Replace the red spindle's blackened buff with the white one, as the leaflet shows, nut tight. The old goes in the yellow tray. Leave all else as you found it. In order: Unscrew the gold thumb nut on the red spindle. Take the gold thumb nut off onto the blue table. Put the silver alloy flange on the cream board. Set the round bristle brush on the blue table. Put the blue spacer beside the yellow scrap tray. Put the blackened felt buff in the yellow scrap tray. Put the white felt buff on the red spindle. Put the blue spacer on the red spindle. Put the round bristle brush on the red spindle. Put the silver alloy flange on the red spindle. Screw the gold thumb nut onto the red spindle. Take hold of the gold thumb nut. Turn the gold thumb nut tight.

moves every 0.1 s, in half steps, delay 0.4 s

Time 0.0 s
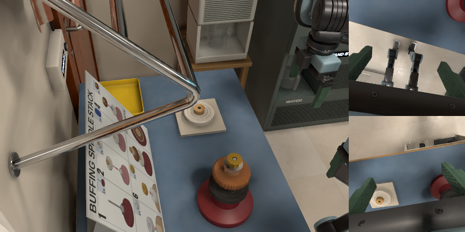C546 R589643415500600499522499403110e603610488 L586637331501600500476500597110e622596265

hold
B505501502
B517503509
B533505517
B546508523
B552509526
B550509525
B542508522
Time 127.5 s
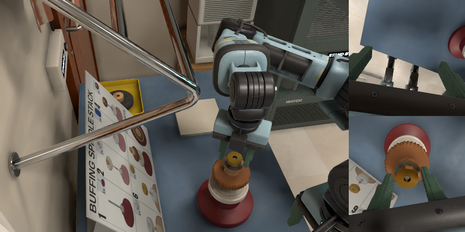C546 R540656368500600500594500466045e544623443 L562637307501600500466500594110e605596245

R500500500500502500462
hold
R500500502500500500500
hold
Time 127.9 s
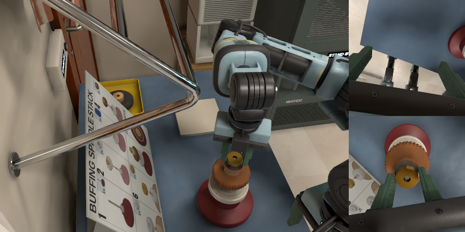C546 R540656368500600500597500477034e544623442 L562637306501600500466500594110e605596245

hold
R500500500500546500500e504486502
R500500500500592500500
R500500500500610502500
R500500500500610502500e505484507
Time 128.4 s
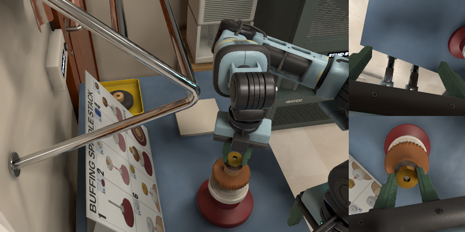C546 R540656368500600500597500477033e544623443 L562637306501600500466500594110e605596245

R500500500500612502500
R500500502500612502500
R500500502500610502500e505486505
R500500500500610502500
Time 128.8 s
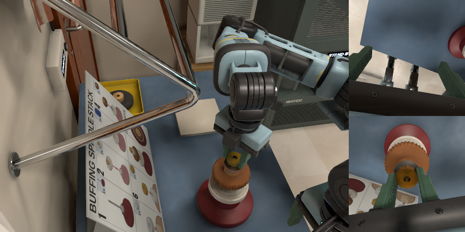C546 R540656368500600500564500423033e544621443 L562637307501600500466500594110e605596245

R500500500500612502500
R500500500500612502500e506484503
R500500502502610502500
R500500502502610502500
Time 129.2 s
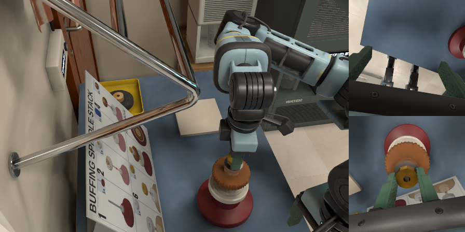C546 R540656368501600500486500401033e546618444 L562637306501600500466500594110e605596245

R500500502502612502500e506482501
R500500502502612502500
R500500500502610502500
R500500502502610502500e506480499
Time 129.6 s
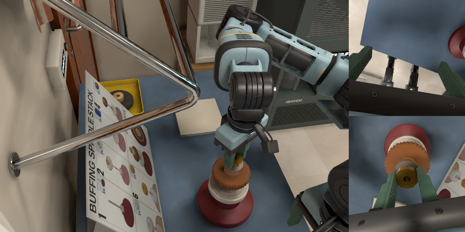C546 R540656368501600499417500444033e547615445 L562637306501600500466500594110e605596245

R500500500502612502500
R500500500502612500500
R500500500502610500500e506480497
R500500500502610500500
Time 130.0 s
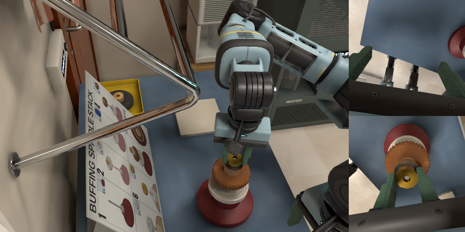C546 R540656368501600499403501524033e548612445 L562637306501600500466500594110e605596245

R500500500502612500500
R500500500502612500500e506480497
R500500500502612500500
R500500500502610500500
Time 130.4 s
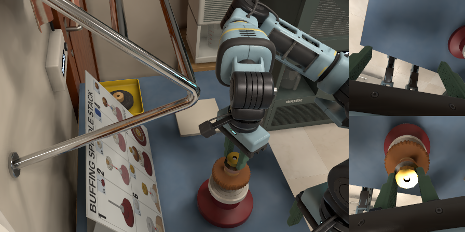C546 R540656368500600499444501583033e549608445 L562638307501600500466500594110e605596245

R500500500502610500500e508478497
R500500500502612500500
R500500500502612500500
R500500500500604500512e508480497
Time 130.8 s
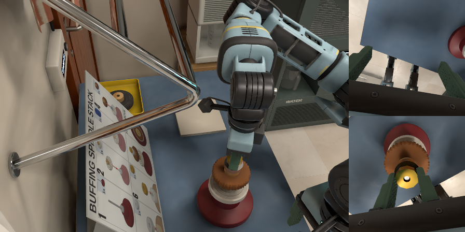C546 R540656368500600499534501594032e551604446 L562637307501600500466500594110e605596245

R500500500500564500500
hold
R500500500502504500500
R500500500
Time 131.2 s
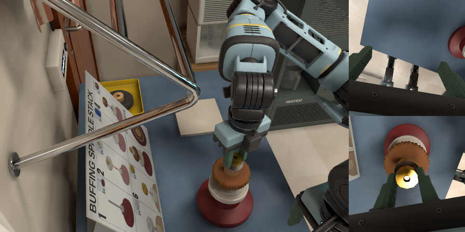C546 R540656368500600500592500539034e552601445 L562637307501600500466500594110e605596245

hold
hold
R500500500500456498500e488528503
R500500500500412498500
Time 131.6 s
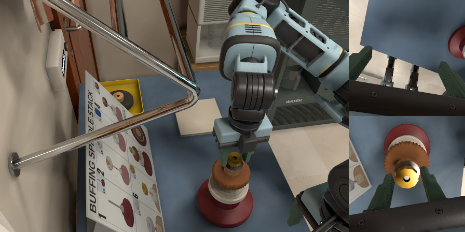C546 R540656368500600500598500520045e553599445 L562637307501600500466500594110e605596245

R500502502500398500500
R500500500500398500500
R500500500500396500500
R500500500500396500500e494514499
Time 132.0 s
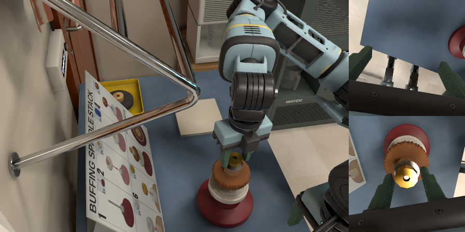C546 R540656368500600500591500542045e552601445 L562638306501600500466500594110e605596245

R500500500500396500500
R500500500500396498500
R500500500500398498500e496510500
R500500500500398500500e500502502
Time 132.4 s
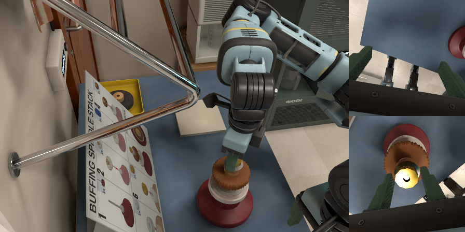C546 R540656368500600500545500590045e550606445 L562637306500600500466500594110e605597245

R500500500500396500500
R500500500500396500500e496510500
R498500500500396500500
R500500500500396500500
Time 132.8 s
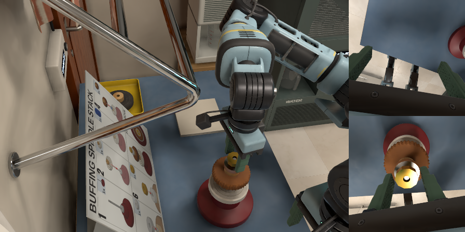C546 R540656368500600500460500592045e549609445 L562637307501600500466500594110e605596245

R500502500500398498500e496512500
R500500500500398500500
R500500500500396500500
R500500500502396500500
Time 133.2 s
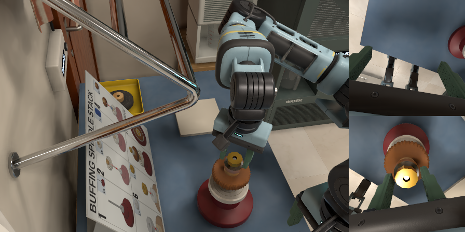C546 R540656368500600500407500537045e548611445 L562637307501600500466500594110e605596245

R500500500502396500500e496510500
R500500500500396498500
R500500500500398498500
R500500500500398500500e496512498
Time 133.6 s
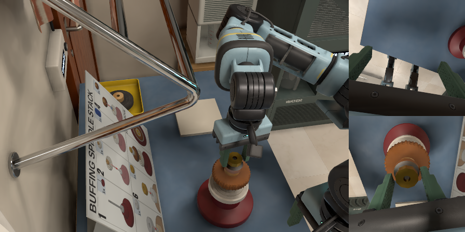C546 R540656368500600500408500461045e547614445 L562637306501600500466500594110e605596245

R500500500500396500500
R500500500500396500500
R500502500502396498500e496510498
R500500500502396498500
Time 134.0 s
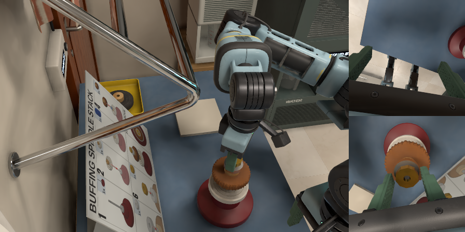C546 R540656368500600500462500408045e546617444 L562637307501600500466500594110e605596245

R500500500500396500500
R500500500500398500500e498510502
R500500502502398500500
R500500500502404500500
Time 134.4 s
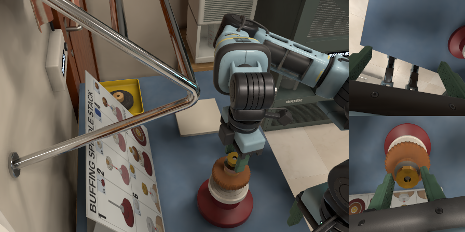C546 R540656368500600500538500408045e545620444 L562638307501600500466500594110e605597245

R500502500500440498500
R498500500500478500500
hold
R500500500500500500460
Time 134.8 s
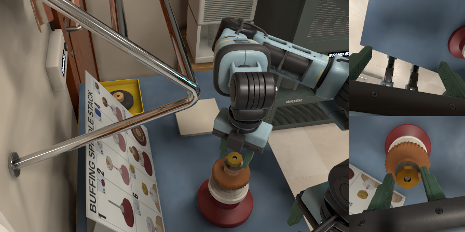C546 R540656368500600500592500460045e544622443 L562637307501600500466500594110e605596245

R502500500500500500460
R500500500500500500460
hold
hold
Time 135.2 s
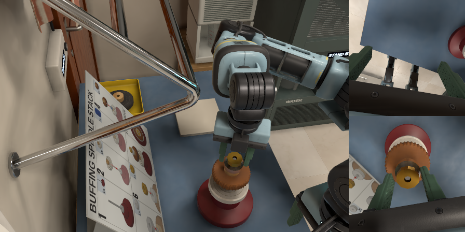C546 R540656368500600500597500477045e544624443 L562637307501600500466500594110e605596245

hold
R498500500500544500500e504488504
R498500500500588500500
R498500500500604502500
R498500500500604502500
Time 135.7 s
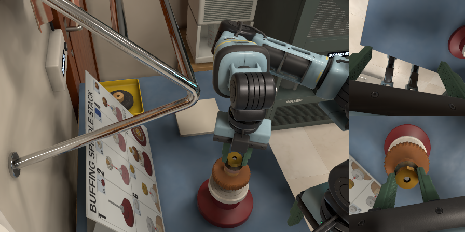C546 R540656368500600500597500478034e544624443 L562637306501600500466500594110e605596245

R498500502500606502500e505484505
R498500502500606502500
R498500502500606502500
R498500502500604502500e506482503
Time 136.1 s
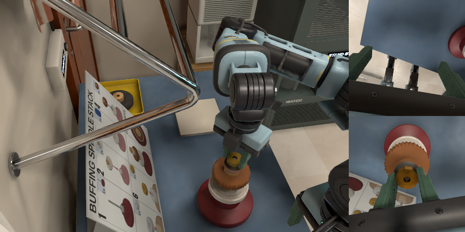C546 R540656368500600500568500426033e544622443 L562637307501600500466500594110e605596245

R498500502500604502500
R498500502500606502500
R498500502502606502500
R498500502502604502500e506482503
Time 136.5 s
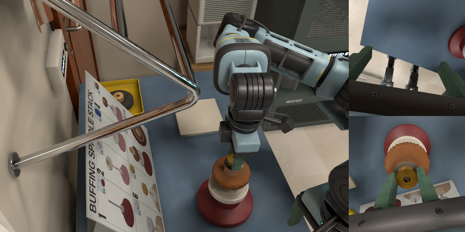C546 R541656368501600500506500400033e545620444 L562637306501600500466500594110e605596245

R498500502502604502500
R498500502502606502500
R498500502502606502500e506482503
R500500502502604502500
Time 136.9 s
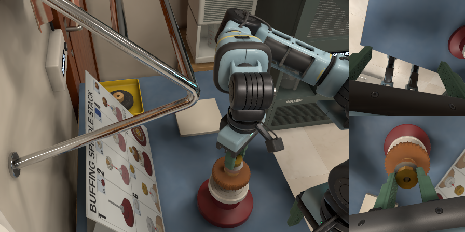C546 R540656368501600500427500432033e546617444 L562637306501600500466500594110e605596245

R500500502502604502500
R500500502502604502500
R500500502502604502500e508478501
R500500502502604500500
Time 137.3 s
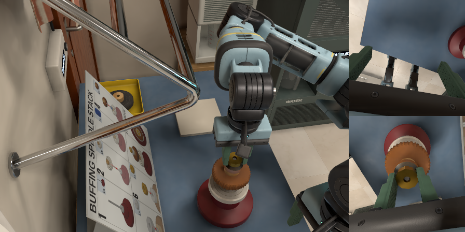C546 R540656368501600499400501503033e547613445 L562637307500600500466500594110e605596245

R500500502502604500500
R500500502502604500500
R500500502502604500500e506480497
R502500502502604500500
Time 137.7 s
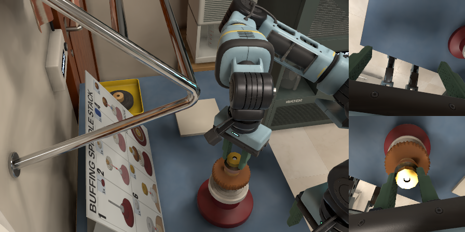C546 R540656368500600499431501572033e548610446 L562638306501600500466500594110e605596245

R502500502502604500500
R502500500502604500500e506480497
R502500500502604500500
R500500500502602498500
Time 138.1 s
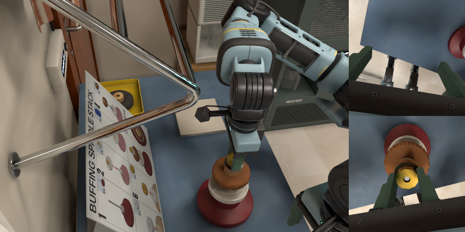C546 R540656368500600499502501600033e550607446 L562637306501600500466500594110e605596245

R500500500500602498500e508480497
R500500500500596500512
R500500500500562500500
hold
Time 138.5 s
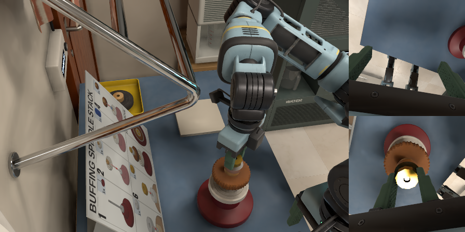C546 R540656368500600499572501570033e551604446 L562637307501600500466500594110e605596245

hold
hold
hold
R500500500500454498500
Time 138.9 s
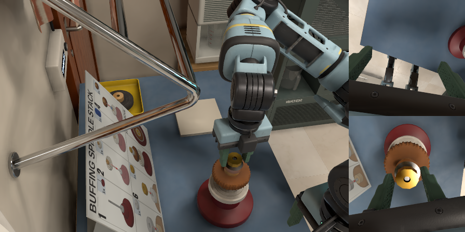C546 R540656368499600500598501521045e553600445 L562637306501600500466500594110e605596245

R500500500500408498500
R500500500500390500500
R500500500500390500500e494514501
R500500502500390500500
R500500500500388500500
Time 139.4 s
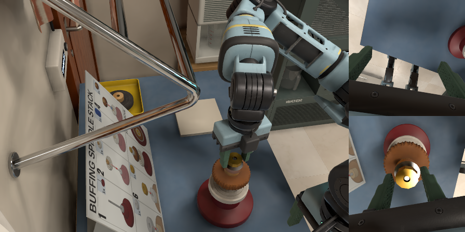C546 R540656368500600500590500543045e552601445 L562637306501600500466500594110e605596245

R500502500500388500500e494514499
R500500500500390500500
R500498500500390500500
R500500500500390500500
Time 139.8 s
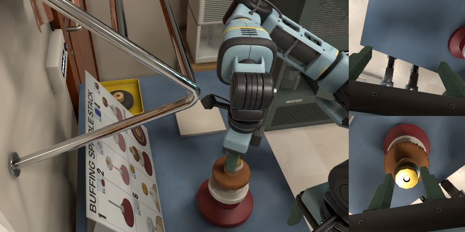C546 R540656368500600500529500596045e550605445 L562637306501600500466500594110e605596245

R500502500500390500500e494514497
R500502500500388500500
R500500500500388500500
R500500500502390500500e495512495
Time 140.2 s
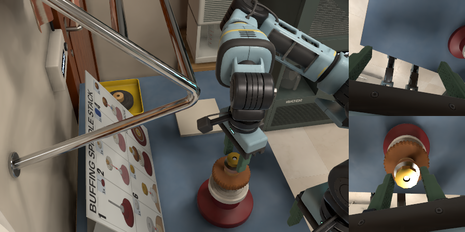C546 R540656368500600500449500586045e549609445 L562637306501600500466500594110e605596245

R500500500502390500500
R500498500500388498500
R500500500500390498500e496512500
R500502500500390500500
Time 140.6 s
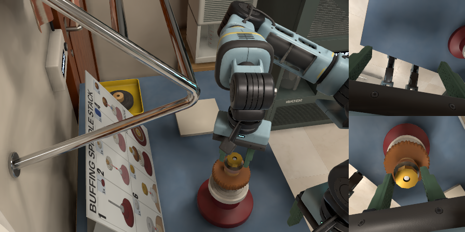C546 R540656368500600500402500520045e547613445 L562637307501600500466500594110e605596245

R500500500500388500500
R500500500500388498500e496514500
R500500500502390498500
R500500500502390500500
